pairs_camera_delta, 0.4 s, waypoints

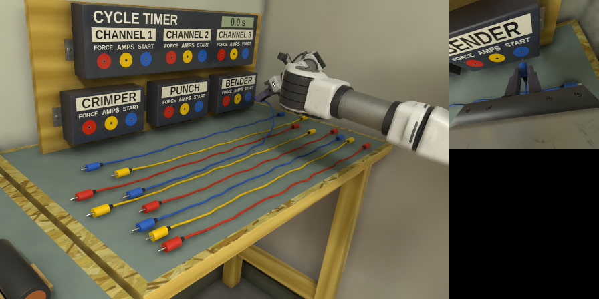R 126 -180 1278, -63 35 69, 67 -21 71, 15. Base. Camera 378, 9 -92 -38

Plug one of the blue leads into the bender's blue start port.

position x=-12 y=-6 z=+13 rotation rx=+0.1 ry=+0.0 rz=+0.1 grip=-15 | base forward=+0 left=+0 turn_left=+0.0
